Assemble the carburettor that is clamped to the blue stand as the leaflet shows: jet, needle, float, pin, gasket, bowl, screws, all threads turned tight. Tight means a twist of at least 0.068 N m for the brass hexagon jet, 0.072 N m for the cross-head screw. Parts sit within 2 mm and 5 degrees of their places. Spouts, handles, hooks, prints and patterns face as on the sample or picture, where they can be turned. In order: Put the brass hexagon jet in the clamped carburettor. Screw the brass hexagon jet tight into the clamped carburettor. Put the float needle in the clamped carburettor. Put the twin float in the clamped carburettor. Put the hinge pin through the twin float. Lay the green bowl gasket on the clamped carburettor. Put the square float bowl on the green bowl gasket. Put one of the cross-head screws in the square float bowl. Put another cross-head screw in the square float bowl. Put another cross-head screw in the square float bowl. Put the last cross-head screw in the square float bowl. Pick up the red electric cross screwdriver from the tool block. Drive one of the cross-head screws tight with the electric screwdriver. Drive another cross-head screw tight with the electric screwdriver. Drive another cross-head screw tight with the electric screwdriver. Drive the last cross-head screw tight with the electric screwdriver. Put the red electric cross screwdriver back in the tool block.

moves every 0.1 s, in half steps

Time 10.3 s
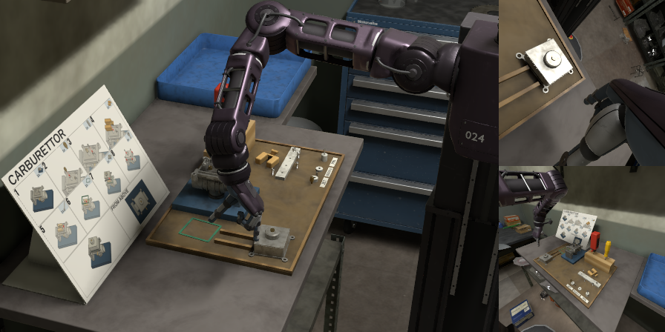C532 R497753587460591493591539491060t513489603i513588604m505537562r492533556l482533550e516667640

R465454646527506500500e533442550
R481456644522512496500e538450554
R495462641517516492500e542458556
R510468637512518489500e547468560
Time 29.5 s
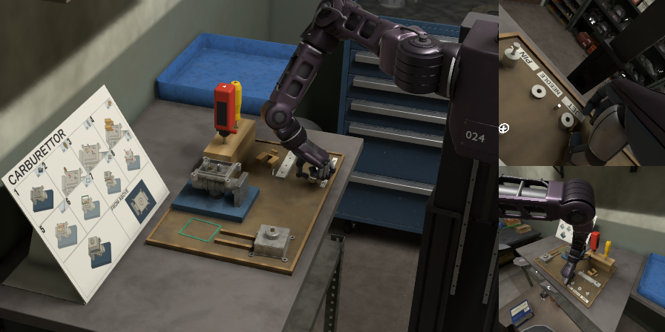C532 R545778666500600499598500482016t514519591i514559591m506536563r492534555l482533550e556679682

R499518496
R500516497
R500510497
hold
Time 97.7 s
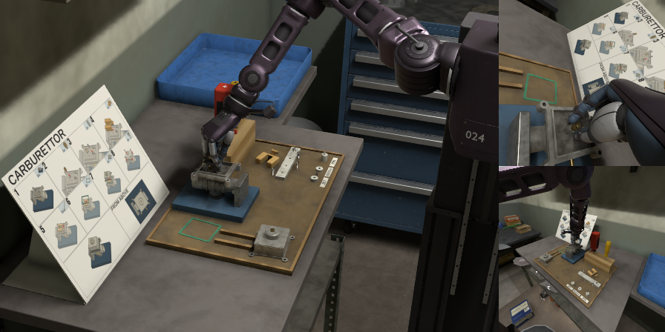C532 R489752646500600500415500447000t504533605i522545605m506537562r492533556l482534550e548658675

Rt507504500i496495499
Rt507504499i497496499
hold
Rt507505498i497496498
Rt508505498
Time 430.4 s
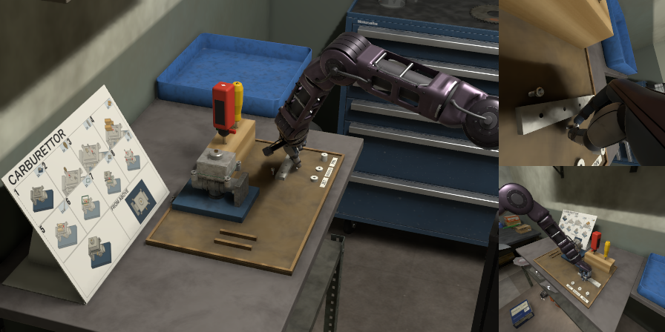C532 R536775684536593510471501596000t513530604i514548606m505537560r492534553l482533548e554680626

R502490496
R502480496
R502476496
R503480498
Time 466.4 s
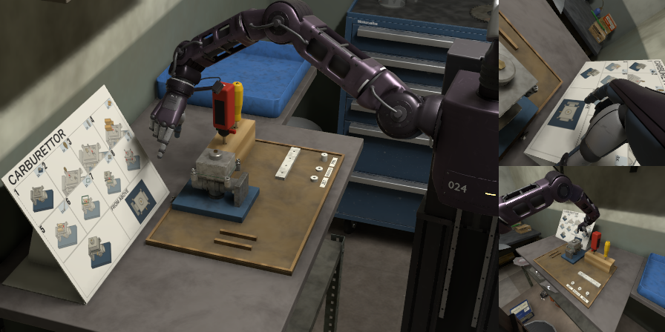C532 R460746652483598504467499405061t512489603i513589604m506537562r491534556l482533550e526670649

hold
hold
hold
hold
hold
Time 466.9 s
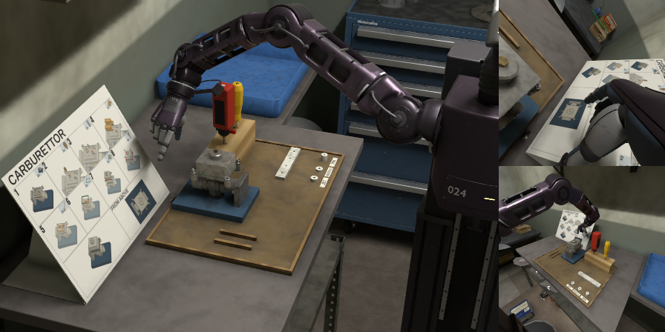C532 R460747652483598504467499406061t512489603i513589604m506537562r491534556l482533550e526672649

hold
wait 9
R502508496t501508501i500492500
R502516496t501513497i500484491
R501524494t500516490i500484488
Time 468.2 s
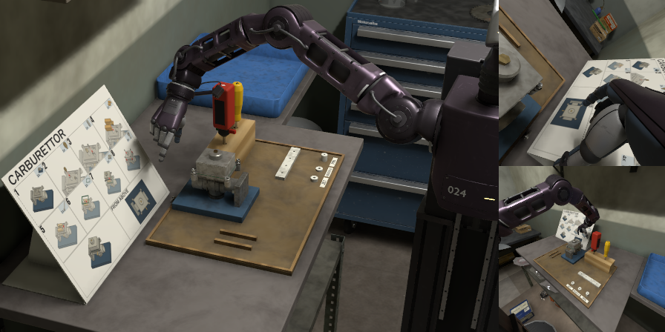C532 R460748652483598504467499405054t513493604i513584604m506537562r491534556l482533550e526673649

R501524494t499513487i500488488
R502522496t500510489i501490494
R502522496t501511495i501489499
R502524496t501511498i500495500
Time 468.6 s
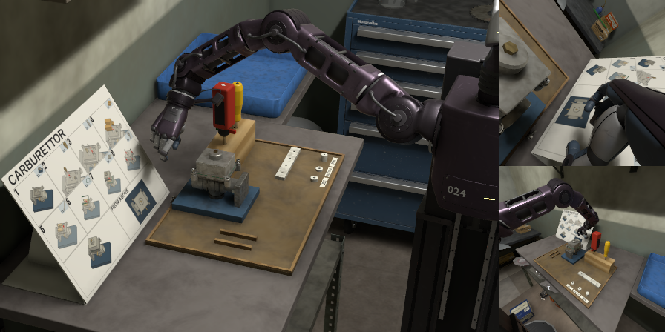C532 R460753651483598504467499405026t513512591i513564592m506537562r491534556l482533550e525675650

R499524496t501505500i501495500
R500522497t500501500
R502522496t500499500
R502522496t500501500
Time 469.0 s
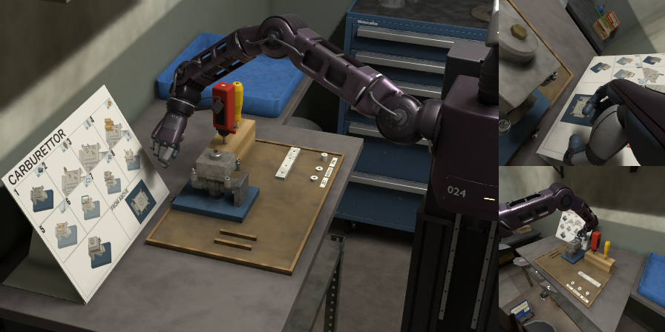C532 R460758651483598504467499405018t514517591i514559592m506537562r491534556l482533550e523678650

R502522496t500500499i500499500
R500522497t500504498i500494498m500500499r500500499l500500499
R500522497t500503500i499500500m499500500r501500500l500501500
R502524496t501506499i501495498m500500499r500500499l500500499
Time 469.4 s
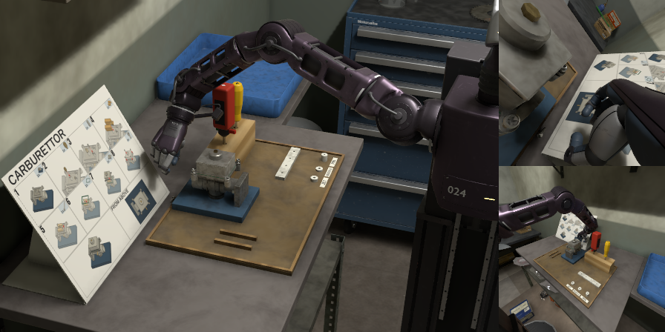C532 R460762651483598504467499405014t514520590i515556591m505537562r492534555l482533550e522681650

R502524496t500501501i499503501m500500501r500500501l500500501
R501524494i500502501
R502522496t500498501
R502522496
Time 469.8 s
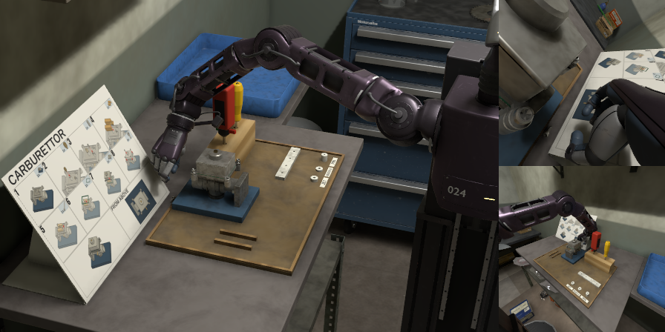C532 R460767651483598504467499405013t514521591i514558592m505537563r492534556l482533551e521685650

R502522496r500500499l500500499
R500522497
R500520497
hold
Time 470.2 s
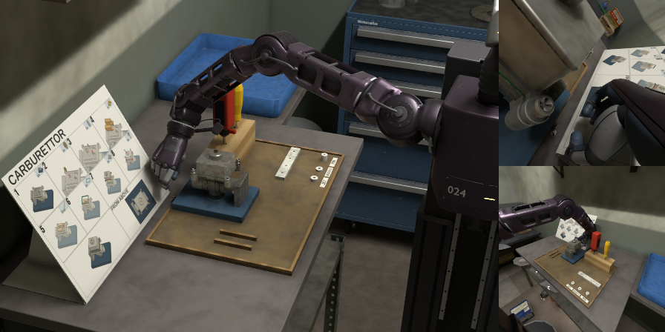C532 R460772651483599504467499405014t514521591i514558592m505537563r492534555l482533550e520688650

R502504496
hold
hold
hold
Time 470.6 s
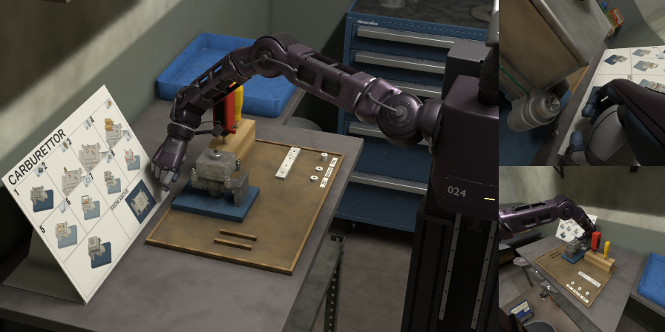C532 R460772650483598504467499405014t514521591i514558592m505537563r492534555l482533550e520688650

R502508499
R503520500498498501500
R502528499
R502526499
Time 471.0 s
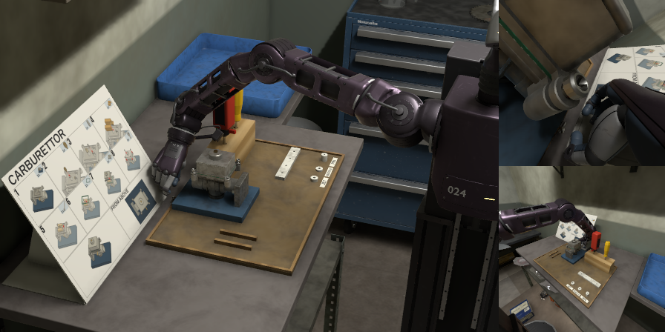C532 R460776651483598503468498405014t514521591i514558592m505537563r492534555l482533550e519692649

R502514499
hold
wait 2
R502502496
R502506496
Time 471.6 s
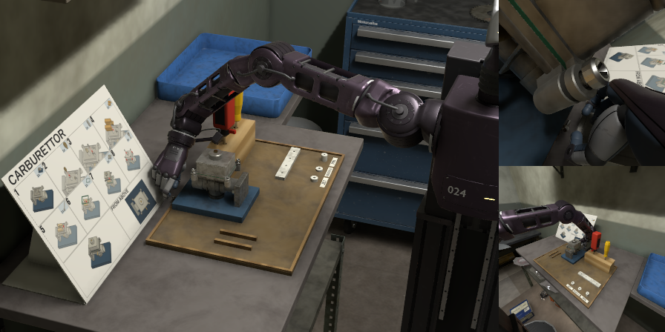C532 R460778651483598503468498405014t514521591i514558592m505537563r492534555l482533550e518694649

R502510496
R503510498
R503512498
R504512495
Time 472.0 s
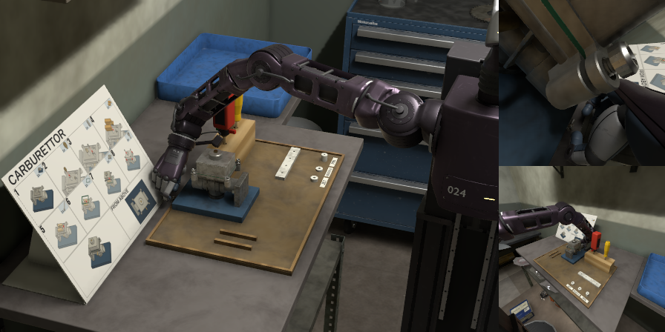C532 R460780651483598503468498405014t514521591i514558592m505537563r492534555l482533550e518695648

R502508496
hold
R503500498
hold
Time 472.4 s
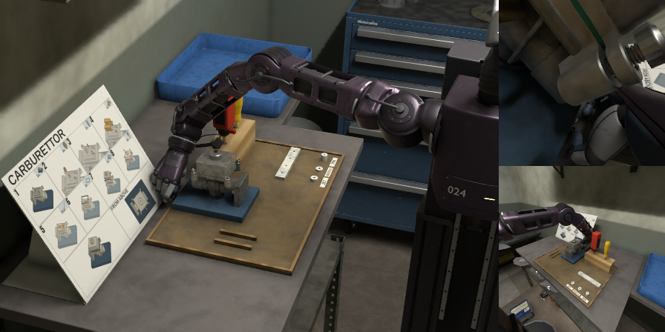C532 R460781651483598503468498405014t514521591i514558592m505537563r492534555l482533550e517696648

hold
hold
R502502496
R502504496
R502506496
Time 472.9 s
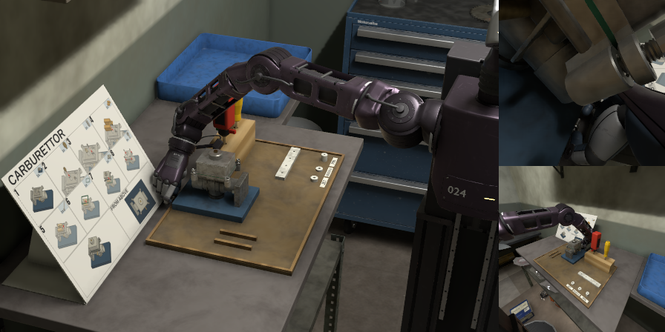C532 R460782651483598503468498405014t514521591i514558592m505537563r492534555l482533550e517697648

R502504496
R503504498
Rl501500501
R503500498l501500500
R502500496
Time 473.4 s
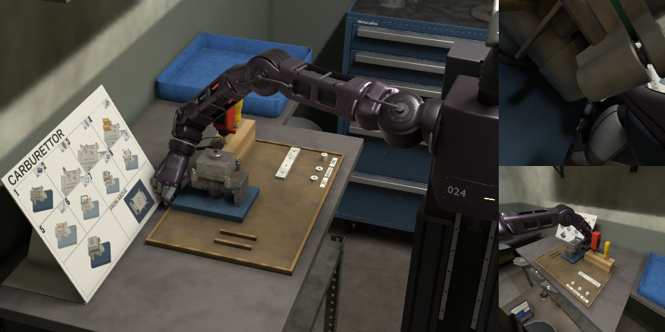C532 R460783651483598503468498405014t514521591i514558592m505537563r492534555l482533550e517698648

R502502496
hold
R502498496
hold
hold
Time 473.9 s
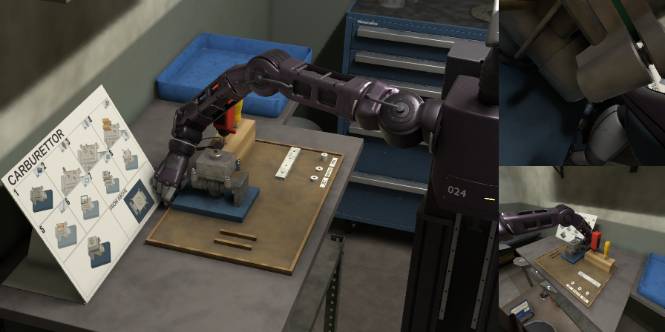C532 R460783651483598503468498405014t514521591i514558592m505537563r492534555l482533550e517698647

Ri499500500
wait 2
Rt500505500i500495500
Ri501495500
Ri501495500
Ri501495500
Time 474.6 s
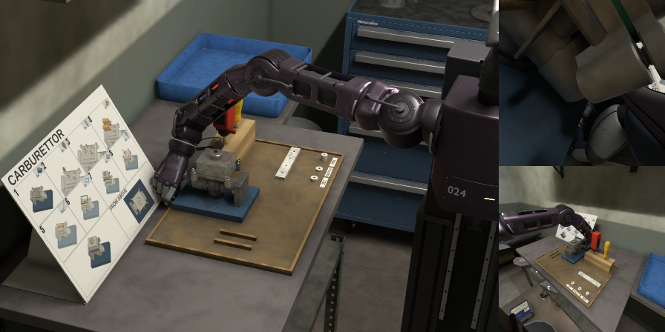C532 R460783651483598503468498405008t514525591i515554592m505537563r492534555l482533550e517698647

Rt500501500i500495500
R503500498t500498499i500499499
Rt500501498i500498498m500500498r500500499l500500499
Ri500499499m500500497r500500497l500500498
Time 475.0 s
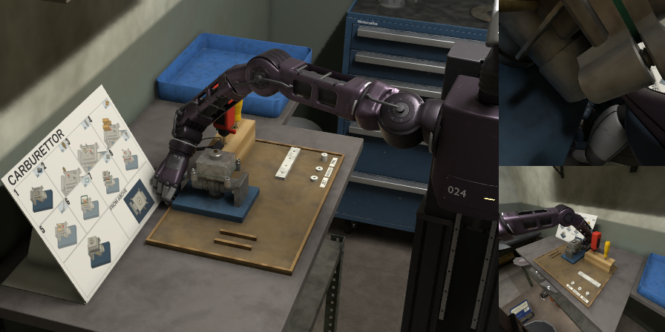C532 R460783651483598503468498405008t514524590i515551591m505537562r492534555l482533550e517698647

Ri500498500
Rt500501500m500500497l500500498
Rm500500497r500501498
R500500497l500501499
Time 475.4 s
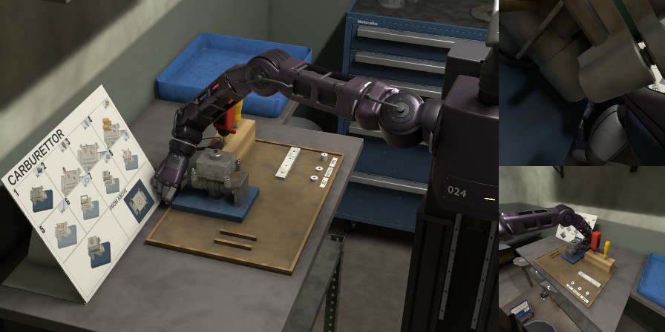C532 R460783651483598503468498405007t514525590i515551591m506537558r492534552l482533547e517698647

hold
hold
hold
R502494496t500502499i500497499l500500499
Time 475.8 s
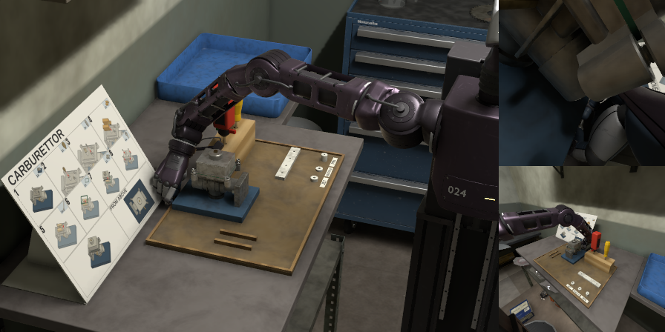C532 R460783651483598503468498405007t514525590i515551591m506537557r492535551l482534547e517698647

R502488496t501503499i501496499m500500499r500500499
R502484499
R502482499t500503499
Rm500500499r500501499l500500499
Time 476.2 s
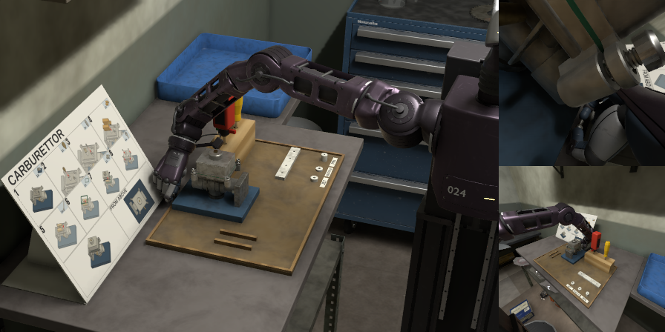C532 R460781651483598503468498405007t515525590i515551592m506537556r492534550l482534546e518696648

Rt499502499
R502498496t500502499m500500501l501500500
Rm500500501r500500501
hold
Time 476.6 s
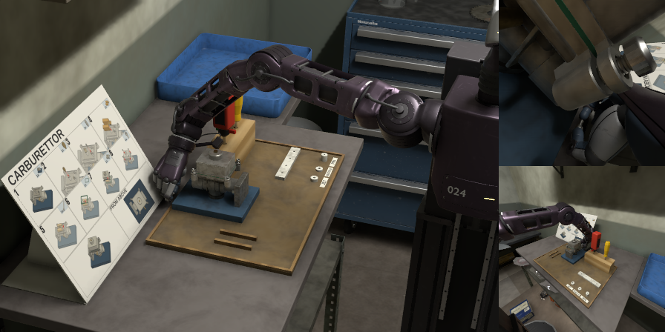C532 R460781651483598503468498405007t514525591i515551592m506537557r492535550l482534545e518695648

R503492498
R503482498
R502474499
R500470497
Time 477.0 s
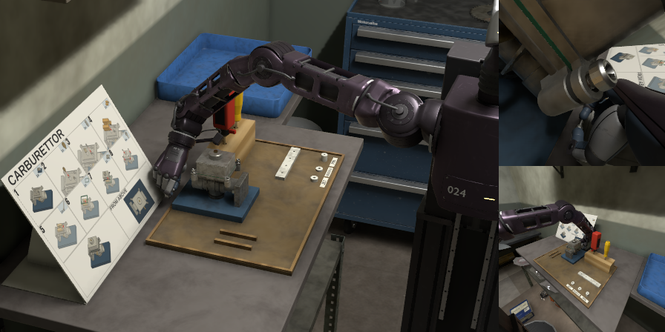C532 R460777651483598504468498405007t515525591i515551592m506537557r492535551l482534546e518693649

R500470497
R502470496
R502468496
R502460496502502499500
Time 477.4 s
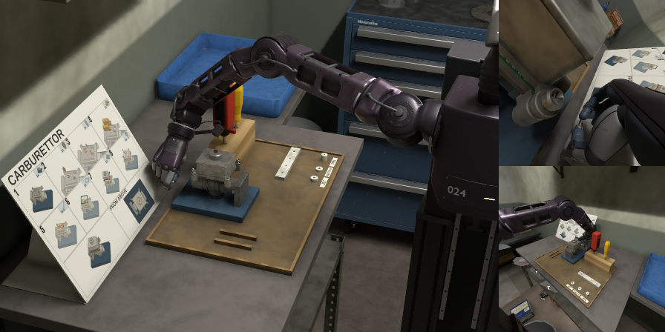C532 R460772651483598504468498405007t515525591i515551592m506537557r492535551l482534546e520689650

R502452496
R503444498
R503440498
R503438498
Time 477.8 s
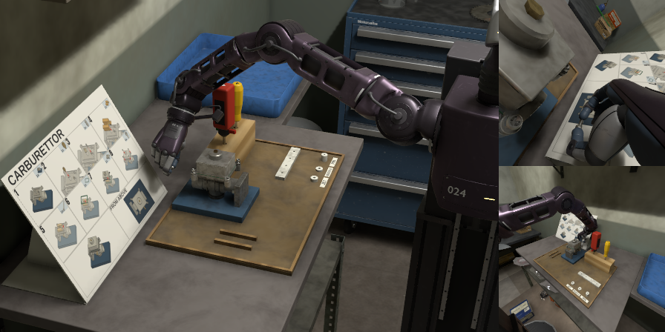C532 R460761651483598504467499405007t515525591i515551592m506537557r492535551l482534546e522681650

R503438498
R503440498
R502444496
R502452496
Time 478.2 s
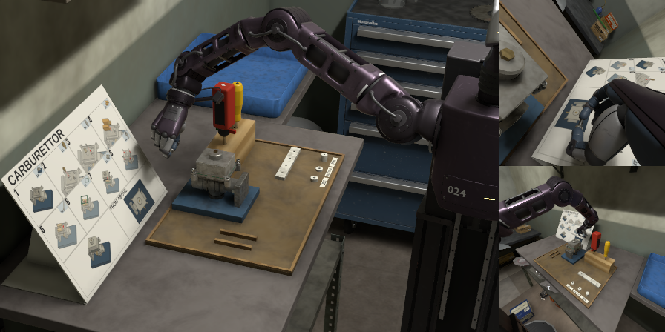C532 R460750651483598504467499405007t515525591i515551592m506537557r492535551l482534546e525674649

R503468498
hold
hold
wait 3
R502494496
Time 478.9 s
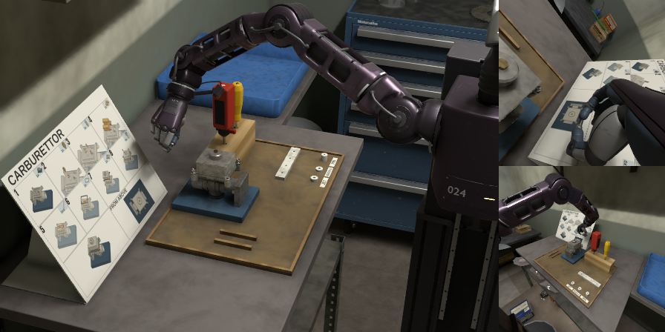C532 R461747651483598504467499405007t515525591i515551592m506537557r492535551l482534546e526671649

R502480496e498486501
R500462497e498468501
R502448499e498454501
R503448498e497454500
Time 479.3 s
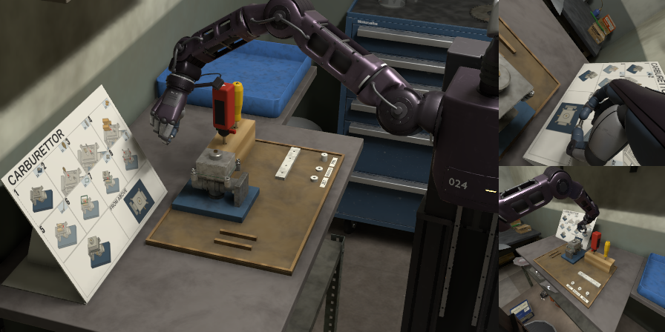C532 R460741651483598504467499405007t515525591i515551592m506537557r492535551l482534546e526665649

R502452496e497456500
R500464497e497468500
Re497488500
hold
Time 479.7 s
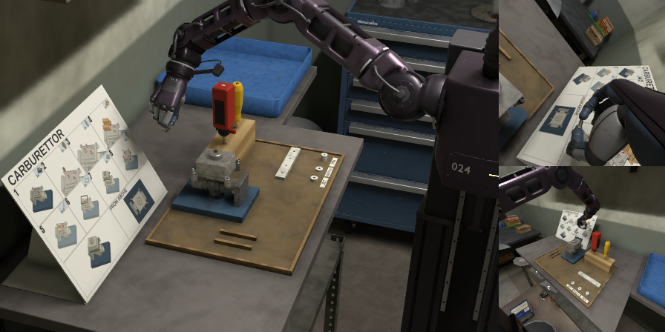C532 R460734651483598504467499405007t515525591i515551592m506537557r492535551l482534546e526658649

R502500496
hold
hold
hold
B500505500
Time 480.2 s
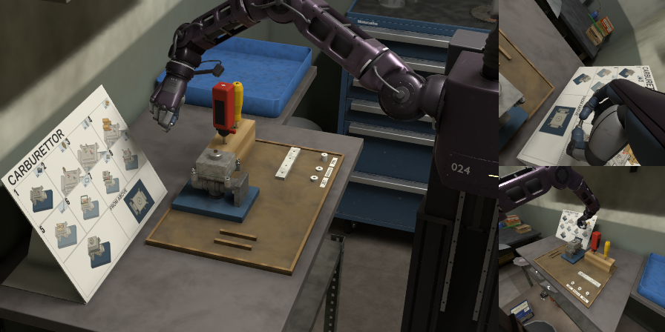C532 R461734651483598504467499405007t515525591i515551592m506537557r492535551l482534546e526658649

B500518500
B501534501
B501548501
B502556501
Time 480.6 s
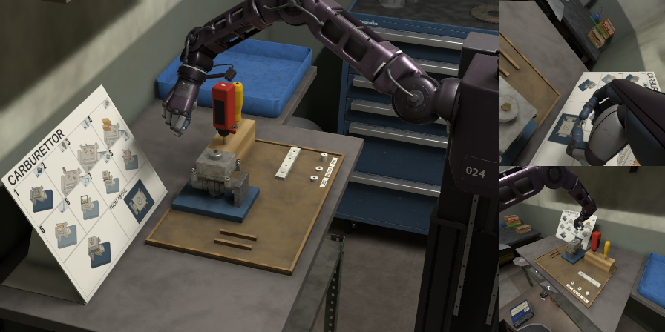C532 R470734646483599504468498405007t515525591i515551592m506537557r492535551l482534546e537657644

R505496494501500502500 B501560501
B501558501
B501551501
B501538500
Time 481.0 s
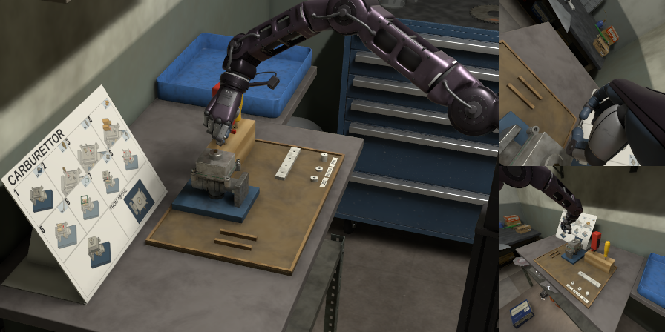C532 R493734634483598504468499405007t515525591i515551592m506537557r492535551l482534546e558658633

B501523500
hold
hold
hold
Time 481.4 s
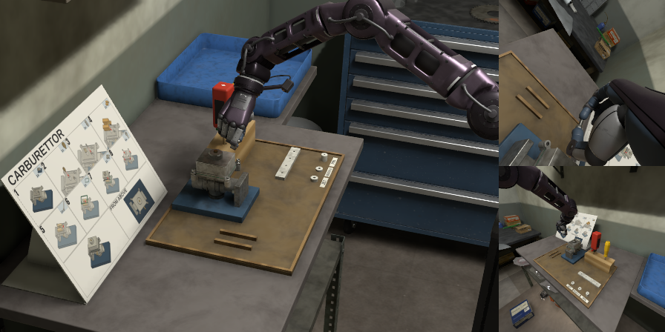C532 R497734632483598504468499405007t515525591i515551592m506537557r492535551l482534546e563659631

hold
hold
hold
hold
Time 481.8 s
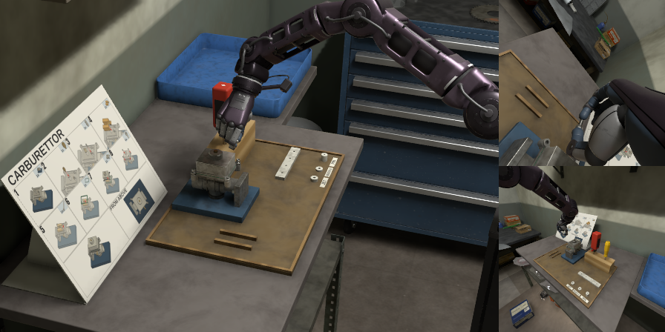C532 R497734632483598504468499405007t515525591i515551592m506537557r492535551l482534546e563658631

hold
R506512495499506498500
R516524491499512498500
R525542486498520497500
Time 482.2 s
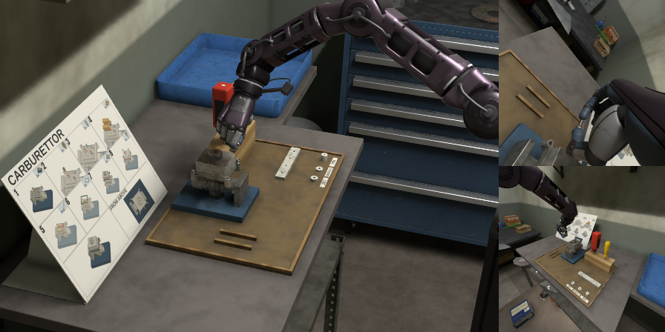C532 R498735632484599504466498406007t515525591i515551592m506537557r492535551l482534546e564658631

R531556484499526496500
R536576481498532494500
R539586478497536492500
R543590478497538492500
